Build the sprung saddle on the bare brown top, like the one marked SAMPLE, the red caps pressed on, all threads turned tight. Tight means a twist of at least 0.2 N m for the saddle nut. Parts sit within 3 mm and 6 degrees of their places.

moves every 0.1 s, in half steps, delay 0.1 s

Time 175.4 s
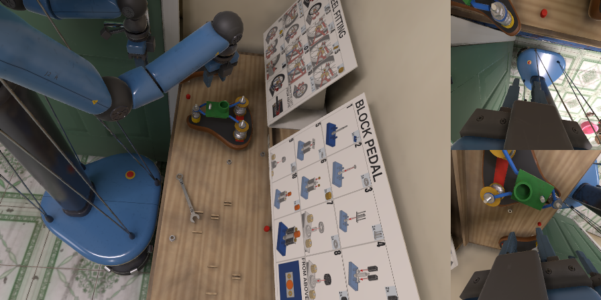C559 R510675425491597524415505447042e455633364 L455688436500600500497500400028e376636446

R461486639514498514500
R462486631512498514500
R466490619510498512500
R475506589
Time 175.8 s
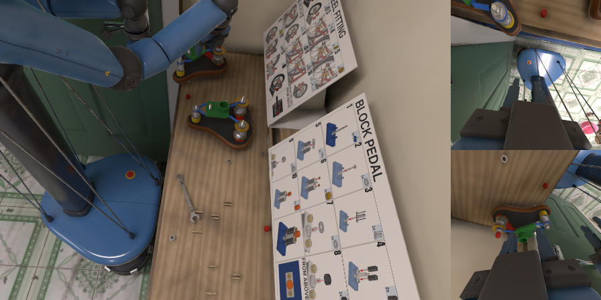C559 R501672455480593532416501445042e459623379 L455688436500600500497500400028e376636446

R484522555504500504500
R491522526
R498512508
R500506500
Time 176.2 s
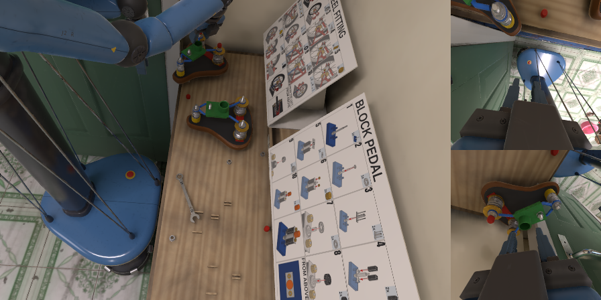C559 R498676466477591534417500445042e460618384 L455688436500600500497500400028e376636446

hold
hold
hold
R496524506
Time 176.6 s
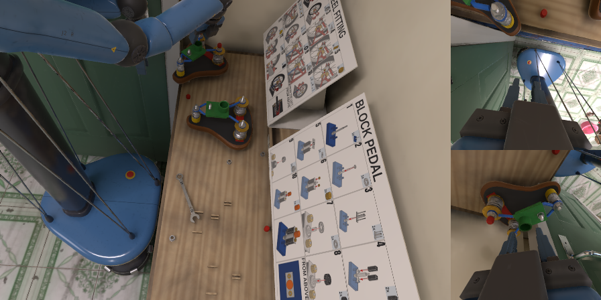C559 R498676466478591534416500445042e460618384 L455688436500600500497500400028e376636446

R492546510
R492544510
R496532508
R498518504
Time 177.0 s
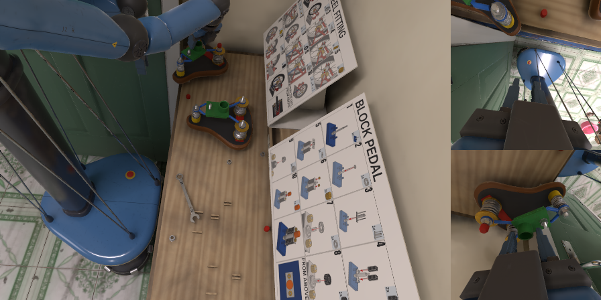C559 R497685468478591534417500445042e461616387 L455688436500600500497500400028e376636446

hold
R500498500
R500498500500500500480
hold
hold
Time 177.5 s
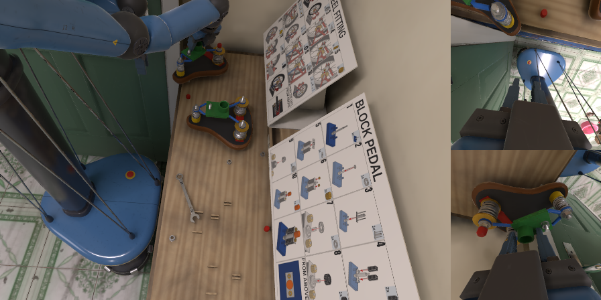C559 R496686468478591534417500445042e461615387 L455688436500600500497500400028e376636446

hold
hold
hold
hold
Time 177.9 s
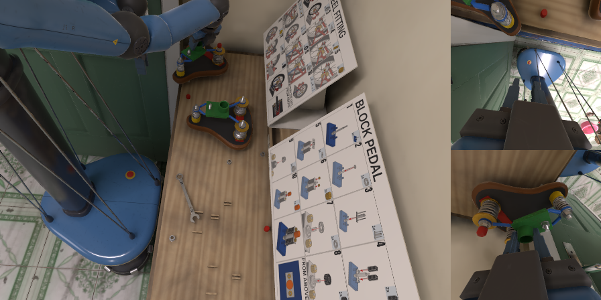C559 R496686468478591534417500445031e461615387 L455688436500600500497500400028e376636446

hold
R500490500
R500482500500502500500
R506478500500506500500
R514478500502512498500
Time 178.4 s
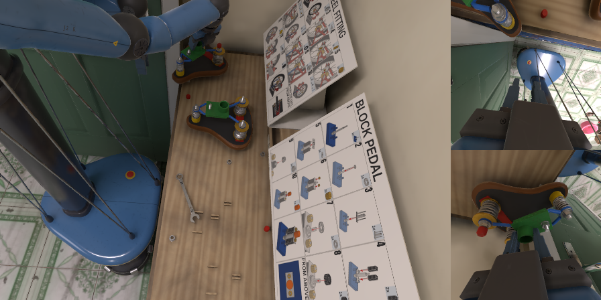C559 R497685468477592533415498447031e461616387 L455688436500600500497500400028e376636446

R522484497504518498500
R526482491502524498500
R534482489502530498500
R540486491502534498500
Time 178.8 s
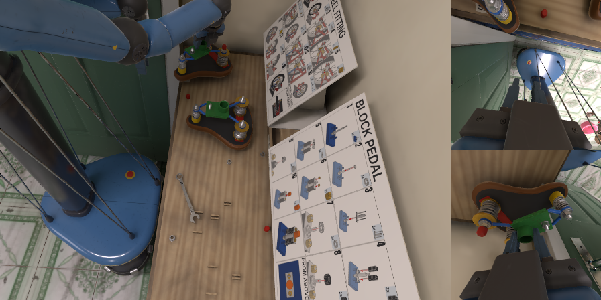C559 R503683467485592537407500463031e460618384 L455688436500600500497500400028e376636446

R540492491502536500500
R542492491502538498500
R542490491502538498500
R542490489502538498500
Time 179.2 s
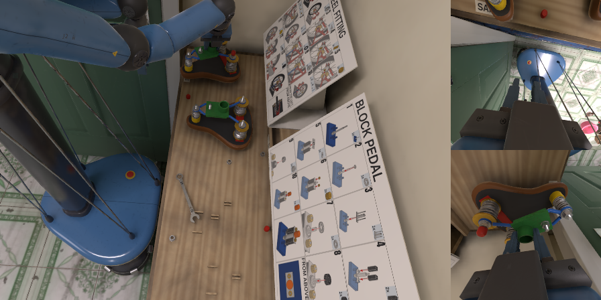C559 R512683465496592540400500492031e461620382 L455688436500600500497500400028e376636446

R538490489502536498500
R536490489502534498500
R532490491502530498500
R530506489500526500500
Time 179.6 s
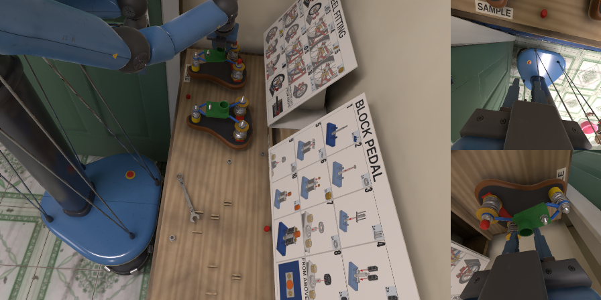C559 R519681463507591541402500517039e462620381 L454688436500600500497500400028e375635446

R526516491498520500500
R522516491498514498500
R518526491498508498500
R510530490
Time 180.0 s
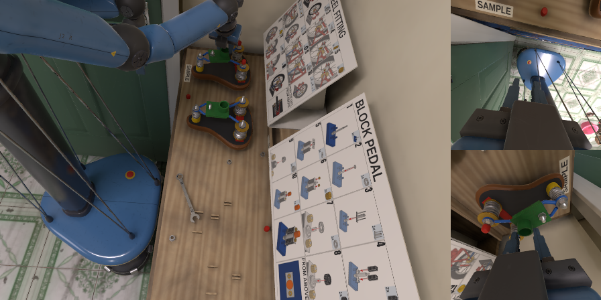C559 R522682464511591540404500528031e462619382 L454688436500600500497500400028e375635446

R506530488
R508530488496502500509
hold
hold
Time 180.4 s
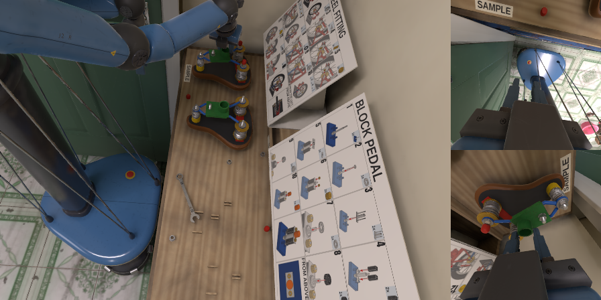C559 R522682464512591541404500528031e463618382 L454688436501600500497500400028e375636446

hold
hold
hold
hold
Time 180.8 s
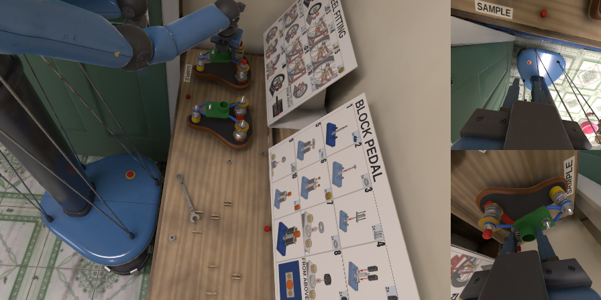C559 R523685462511591539404499529041e463619382 L455688436500600500497500400028e376636446

hold
hold
hold
R498478488
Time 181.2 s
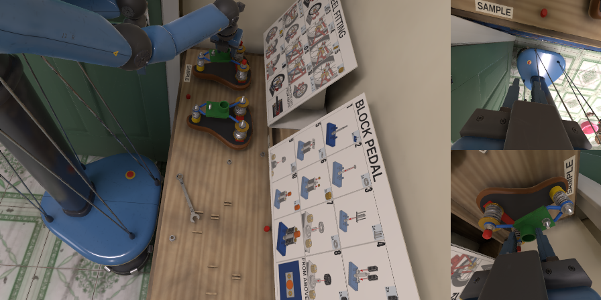C559 R523685462512591539404500529041e463618382 L455688436500600500497500400028e376636446

R491452476
R472450453498496498500
R448466428496494498500
R431482408492494498500
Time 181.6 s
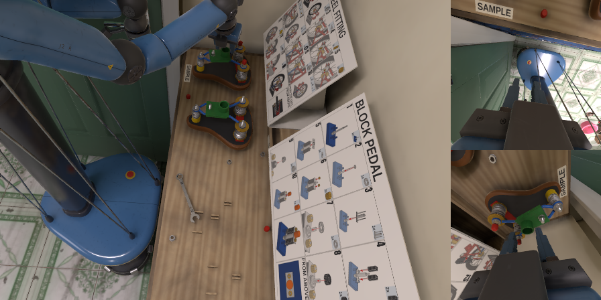C559 R518675453513591539404502527040e456629373 L455688436500600500497500400028e376636446

R421496399490492498500
R416506395488490498500
R417508395488490498500
R418506393486490498500
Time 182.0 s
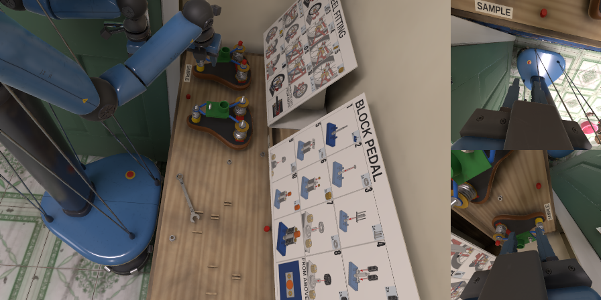C559 R502674431513593533403506522040e441641357 L455688436500600500497500400028e376636446

R418506393484488499500
R416506393484488499500
R416506391484490499500
R416506391486490498500
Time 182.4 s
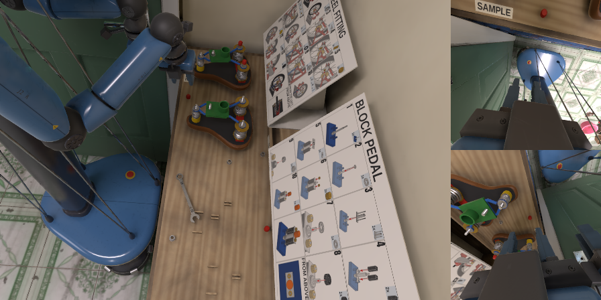C559 R485675409514596524402510514040e425647341 L455688436500600500497500400028e376636446

R418506393486490498500
R418504393486492500500
R418504393486494500500 L502500498500500500494
R421504399488494500500 L517502479500498500500
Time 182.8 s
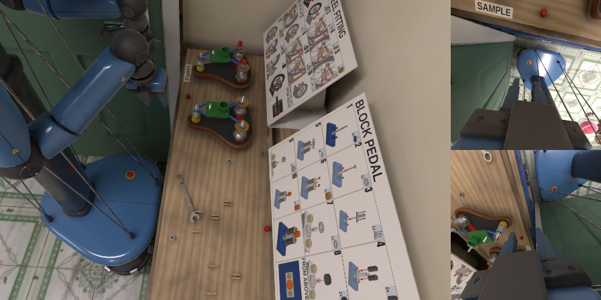C559 R468675386514598517401513508040e408647323 L455688436500600500497500400028e376636446

R427504406490494502500 L538504453500494500500
R441502424 L562506424500486500500
R456502441496498500500 L579508403498478500500
R473502463 L587510393498472500500
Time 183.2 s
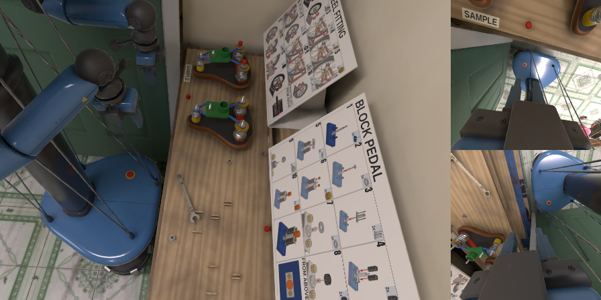C559 R455675369514598513401513504040e392641309 L467690421500600500507500400022e394643452

R487502482 L588508391500466500500
R496500492498500502500 L588508391500462500500
L589508391498462500500
R498500500 L593510395498460500500
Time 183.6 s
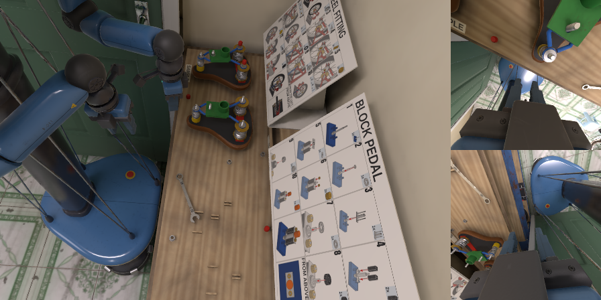C559 R454675367513598512401513504040e390640307 L486692397500600501533501406022e421648440

L599510401498460500500
L607512410498462500500
L613512420498466498500
L616514434498472498500
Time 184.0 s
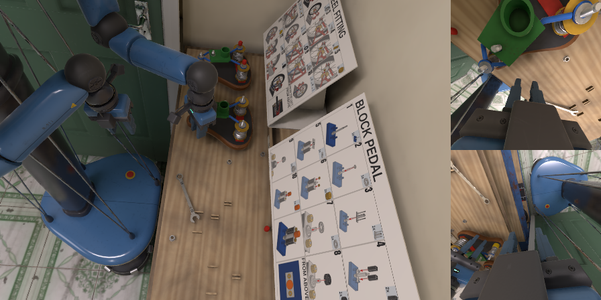C559 R453675367513598512401513504040e390640307 L509695377500600500558501419022e444643423

L612516444498476500500
L587524461498484500500
L553534480500490498500
L526532495
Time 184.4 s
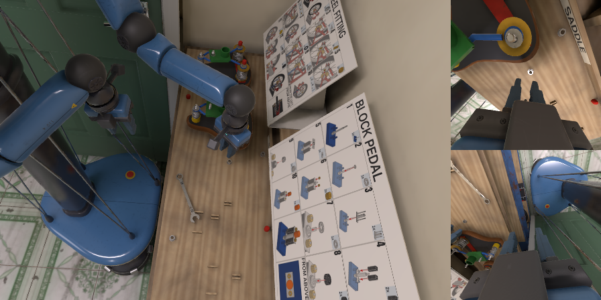C559 R454676367513598512401513504040e390640307 L527700367499600500568501427022e462633412

L508518502
L502506502
L500502502
hold
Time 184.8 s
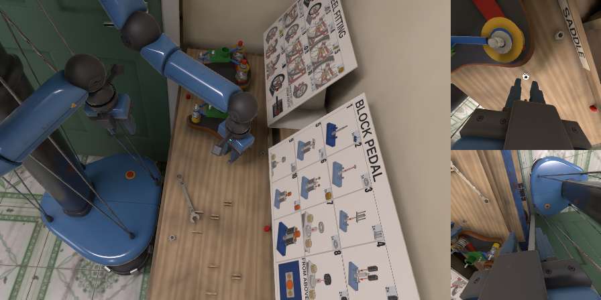C559 R453675367513598512401513504040e390640307 L528702367500600500569500427022e463632411

hold
hold
hold
L500524500498494500500
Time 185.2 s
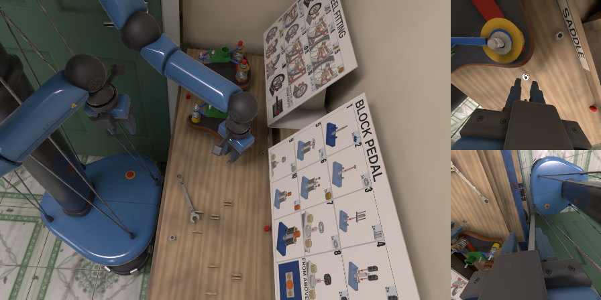C559 R453676367513598512401513504040e390640307 L528703367500600500569500427022e463632412

L500548500498488500500
L498548502500492500500
L500536500
L500518500
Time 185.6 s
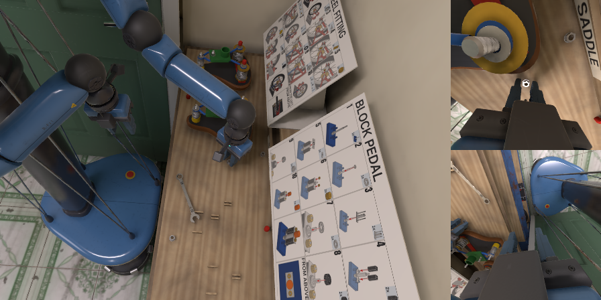C559 R453676367513598512401513504040e390640307 L528712367500600500572500431022e465630410

L500504500
hold
L500498500500500500485
hold
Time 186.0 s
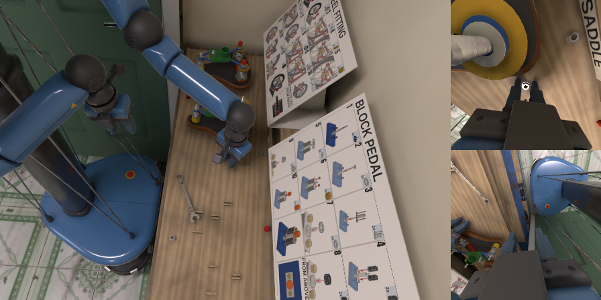C559 R453676367513598512401513504040e390640307 L528713367500600500572500431022e465630410

L500500500
hold
hold
hold
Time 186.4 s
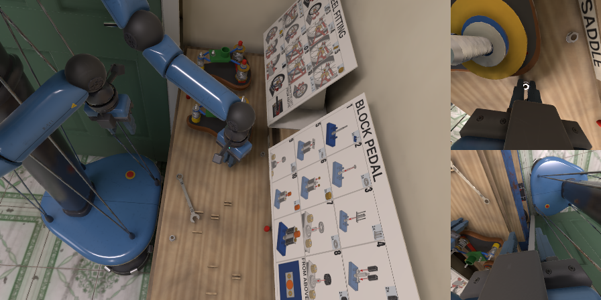C559 R453676367513598512401513504040e390640307 L528713367500600500572500431012e465630410

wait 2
L500468502500492500500
R504502502500498500460 L502434508500480500500
R528508507502492498500 L507414522500456500500
R559514516506482498500 L509410534500432500500
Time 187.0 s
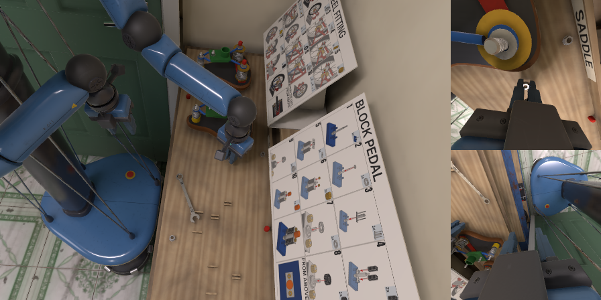C559 R454676367513598512401513503040e391640309 L529703368500600499580499440012e462633413

R589522525510464494500 L511414540500422500500
R613528530516448487500 L513426542500420502500
R621530532519438479500 L516438550500424502500
R621528532521436473500 L518448557500430502500
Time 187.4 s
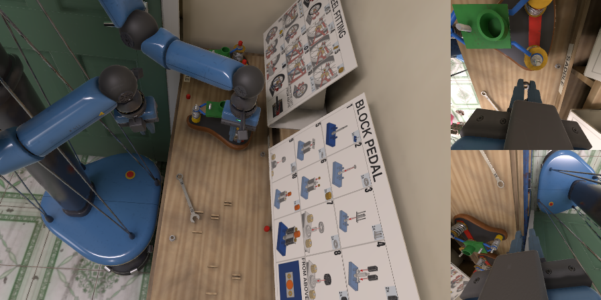C559 R475681373513596526405520474000e399646325 L531686377501600499600499493012e462634418

R621528532521438463500 L518466559500444502500
R621528532519442455500 L518484555502462500500
R623528532514452452500 L511494540502480500500
R623528530510462454500 L505498518500492500500
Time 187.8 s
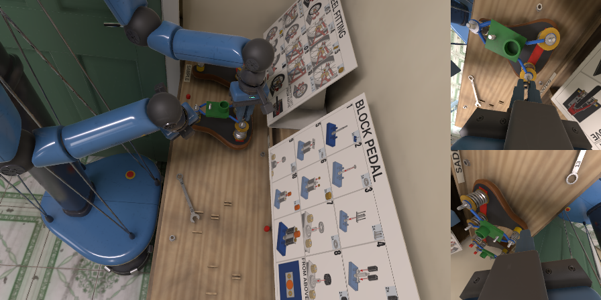C559 R502688380522585547435549442000e414648332 L535680389500600499596500529012e463635422

R605534529505476464500 L502500506
R581542529501486474500
R547548526500494486500
R521544521500498494500
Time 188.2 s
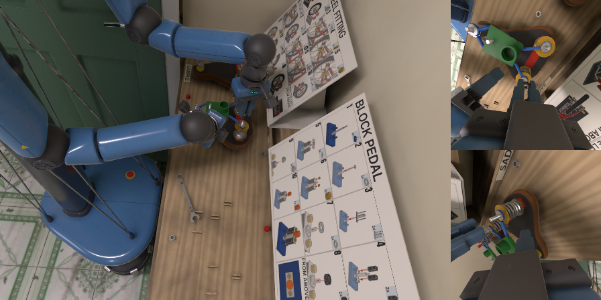C559 R523696386533577554459564435000e426647335 L536680391500600499595500531012e463635422

R505530516
R500516508
R500512504
R500512502
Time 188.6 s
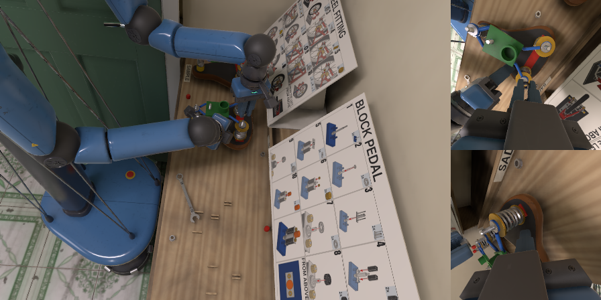C559 R524702389534577554460564435000e428647336 L535679391500600499595500531012e463635422

R500508500
hold
hold
L502508490500504500500
